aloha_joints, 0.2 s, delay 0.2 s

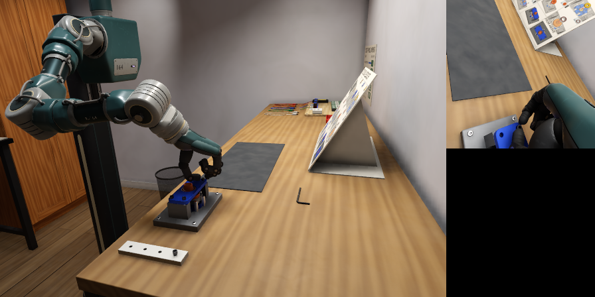R joints 28 50 -17 78 78 -71 -47, 565 -347 53, 0 0 -100, 70 72 0, 2, tips 19 34 106, 18 58 108, 7 44 70, -10 41 63, -21 40 56. Torso joints 713. Base. Camera 832 -896 318, -35 89 -30, 94 35 -6
[0.484, 0.867, -0.296, 1.356, 1.369, -1.233, -0.828, 0.02, 0.019, 0.034, 0.106, 0.018, 0.058, 0.108, 0.007, 0.044, 0.070, -0.010, 0.041, 0.063, -0.021, 0.040, 0.056, 0.713, 0.000, 0.000, 0.000]

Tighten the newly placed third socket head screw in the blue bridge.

[0.486, 0.865, -0.297, 1.352, 1.368, -1.233, -0.830, 0.00, 0.008, 0.036, 0.106, 0.027, 0.055, 0.108, 0.007, 0.044, 0.070, -0.010, 0.041, 0.063, -0.021, 0.040, 0.056, 0.713, 0.000, 0.000, 0.000]
